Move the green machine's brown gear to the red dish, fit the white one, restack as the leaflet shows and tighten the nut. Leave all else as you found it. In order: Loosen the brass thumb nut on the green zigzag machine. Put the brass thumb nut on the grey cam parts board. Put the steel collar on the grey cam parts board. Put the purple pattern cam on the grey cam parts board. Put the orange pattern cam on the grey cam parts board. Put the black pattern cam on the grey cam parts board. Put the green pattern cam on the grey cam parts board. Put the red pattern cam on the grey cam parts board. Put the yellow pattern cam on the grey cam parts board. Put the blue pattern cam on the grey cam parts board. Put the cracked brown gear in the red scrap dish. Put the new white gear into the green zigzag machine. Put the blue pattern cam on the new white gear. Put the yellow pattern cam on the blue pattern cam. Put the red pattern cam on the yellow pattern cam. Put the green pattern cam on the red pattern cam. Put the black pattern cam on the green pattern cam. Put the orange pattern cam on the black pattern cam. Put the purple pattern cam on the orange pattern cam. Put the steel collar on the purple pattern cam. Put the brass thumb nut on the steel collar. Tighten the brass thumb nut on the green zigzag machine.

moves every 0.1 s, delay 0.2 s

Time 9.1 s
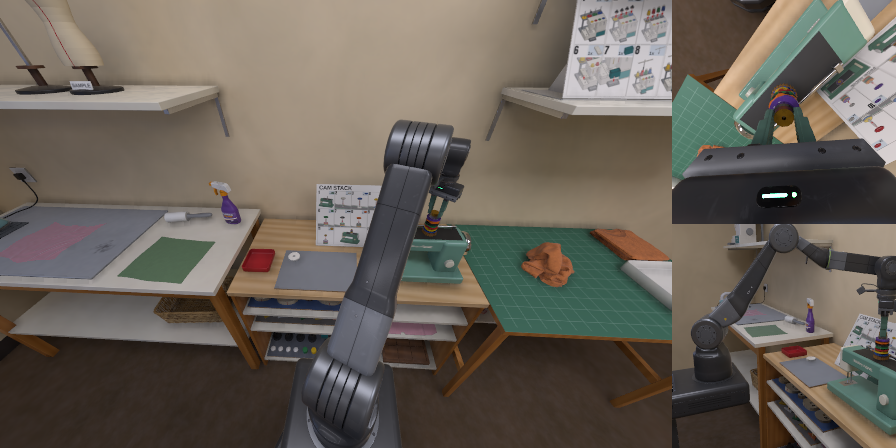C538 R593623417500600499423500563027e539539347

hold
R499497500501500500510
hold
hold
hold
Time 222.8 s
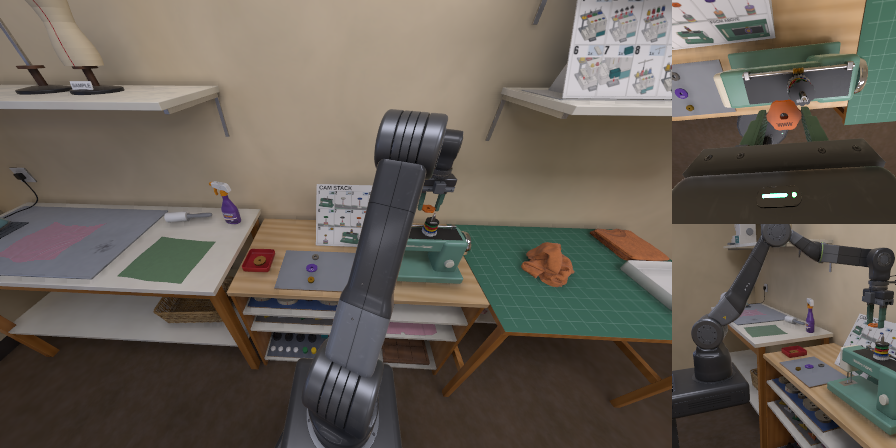C538 R589616416500600500600500494048e536536344

R507508501
R502506500
hold
hold
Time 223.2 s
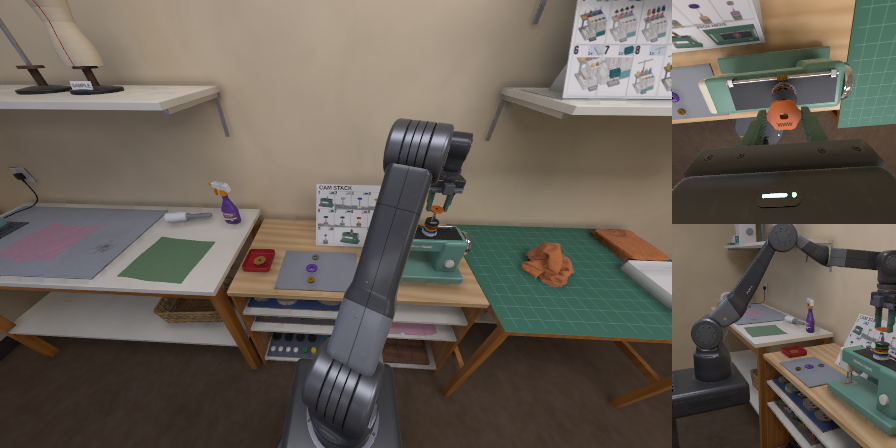C538 R594619417500600500600500494048e539538346

hold
hold
R498499499
R497499499
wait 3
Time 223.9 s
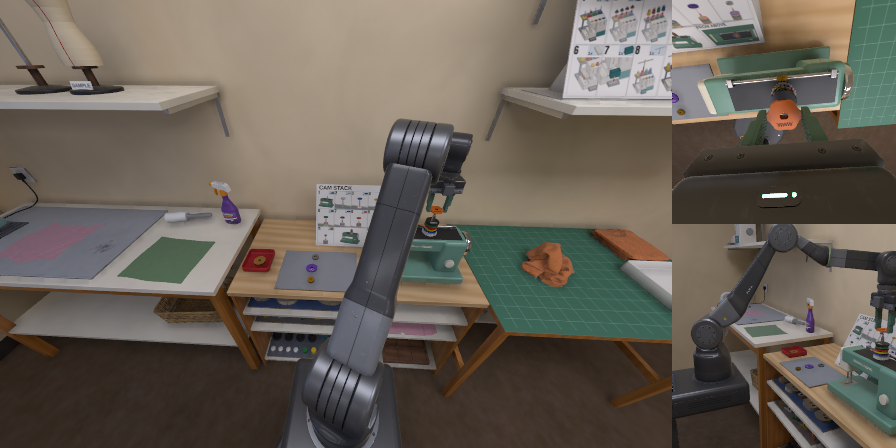C538 R594619418500600500600500494048e539538346

R499506498
R499512498
R500513499
R499511499
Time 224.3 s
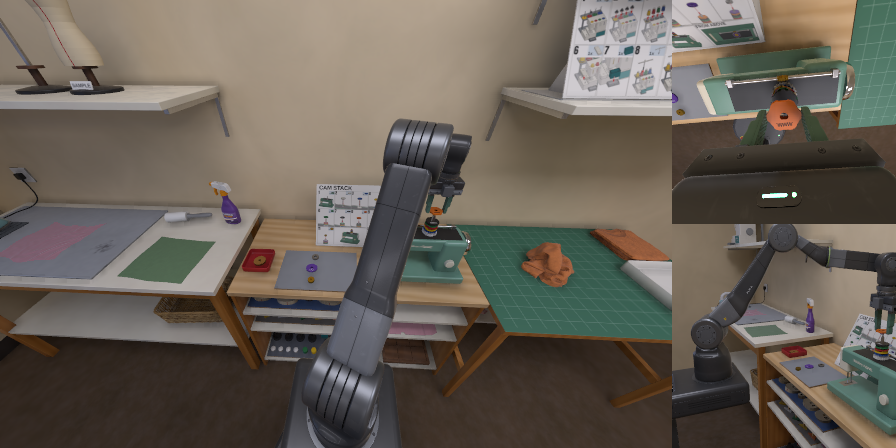C538 R593621417500600500600500494048e539538346

R499512499
R499513499
R499512499
R499509499
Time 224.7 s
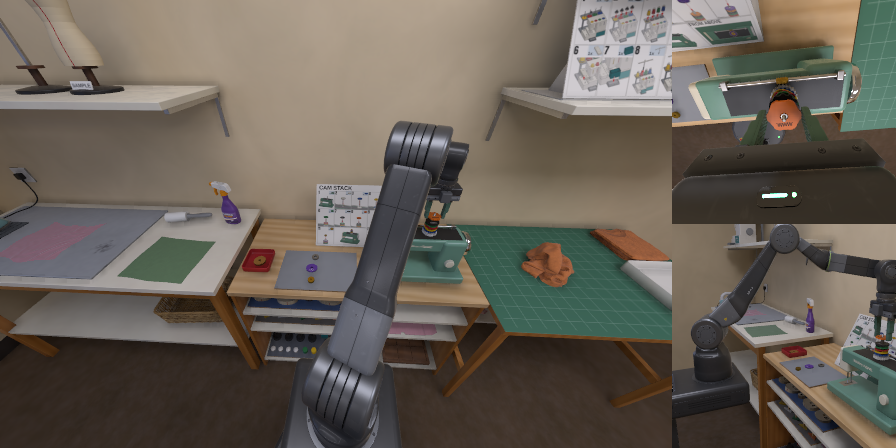C538 R594627417500600500600500494048e539540348

hold
R499501499
hold
hold
R499501499500500500515
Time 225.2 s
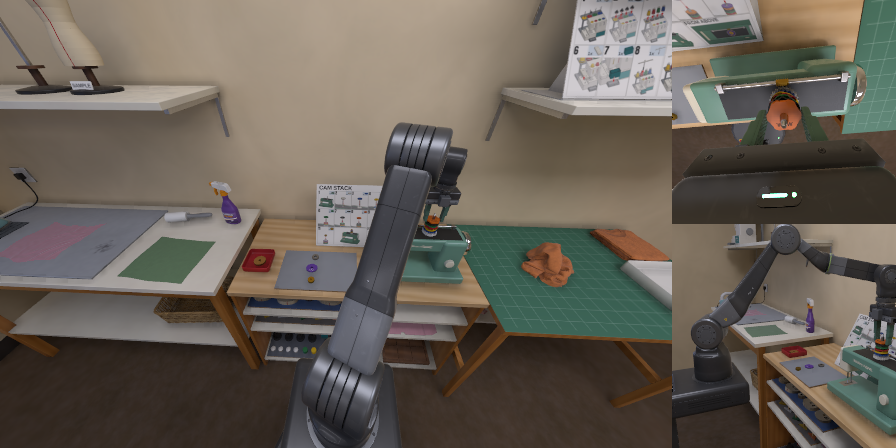C538 R594630418500600500600500494048e540541348

hold
hold
hold
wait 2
R499493499
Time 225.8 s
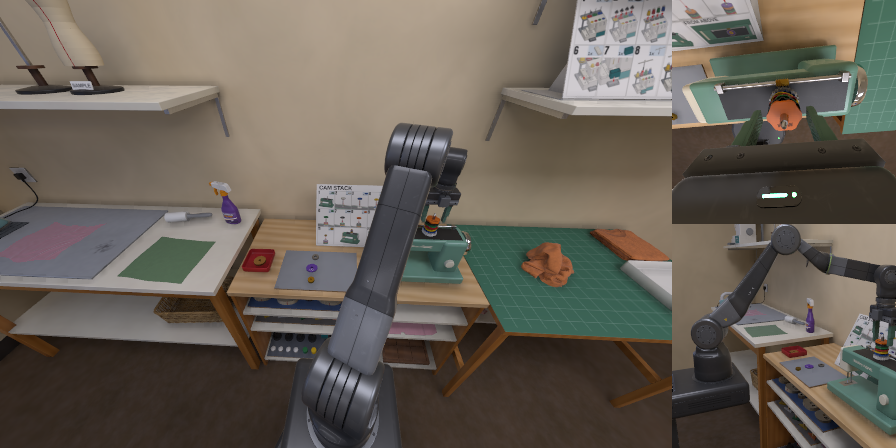C538 R594630417500600500600500494063e540541348

R499485499
R499478499
R499473499
R496475499
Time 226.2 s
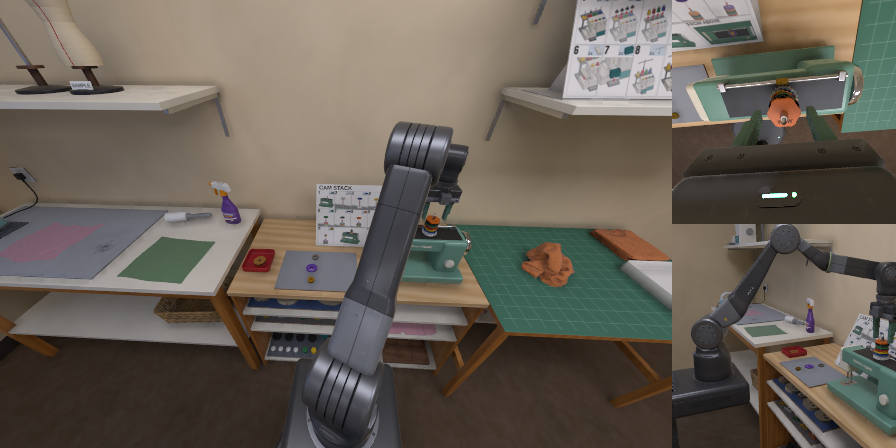C538 R594625417500600500600500494063e539539347

R491482499
R483489499
R473496498
R462501498
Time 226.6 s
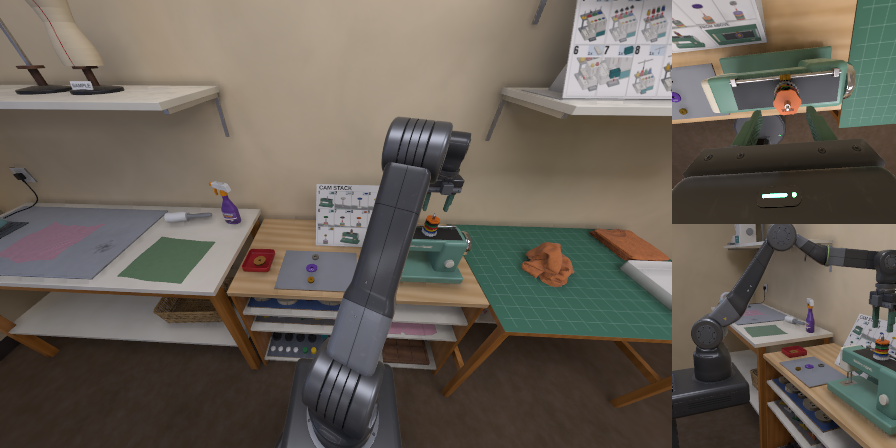C538 R590617417500600500600500494063e536537345

R453504498
R448506497
R446509497
R446511498
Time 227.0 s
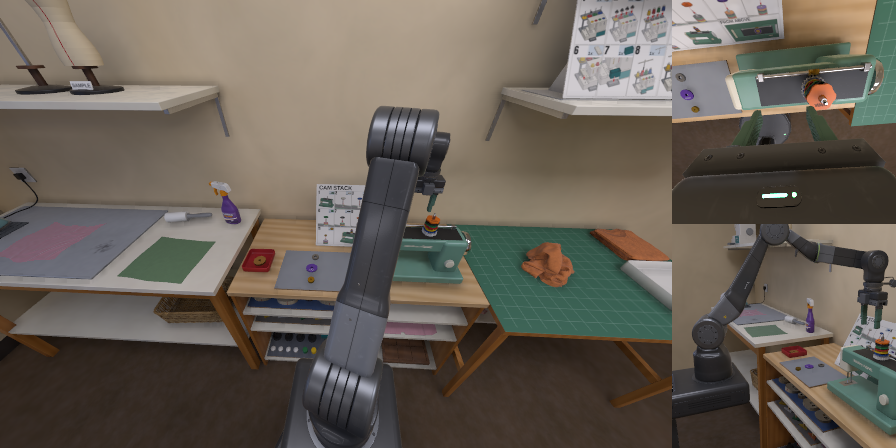C538 R572619417500600500600500494063e527531341

R447512498
R448512498
R448511498
R448512498
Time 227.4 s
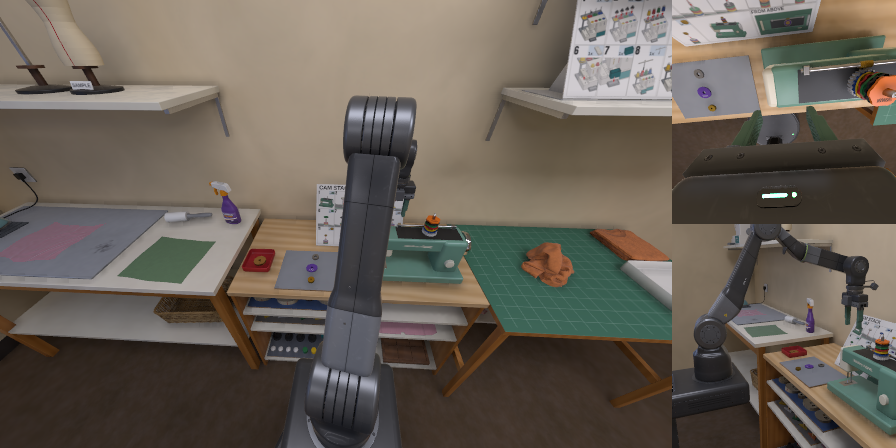C538 R549624416500600500600500494063e517528338

R448512498
R448512498
R448512497
R448512497
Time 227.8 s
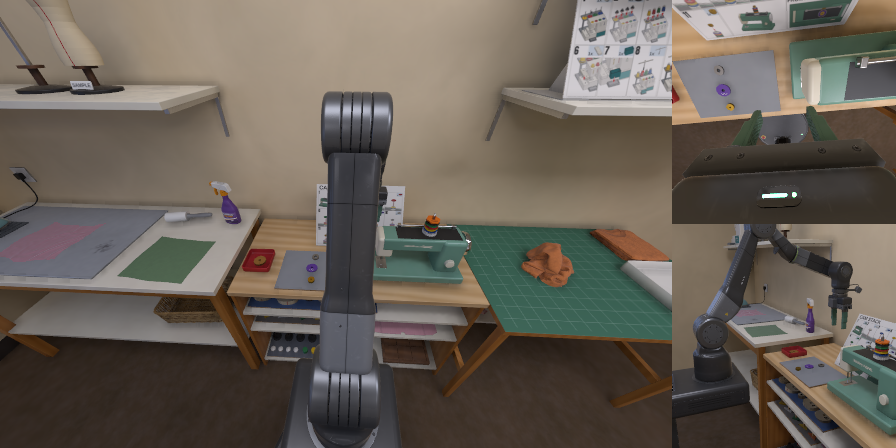C538 R529629416500600500600500494063e511527337

R448512498
R448513498
R449514498
R451518498
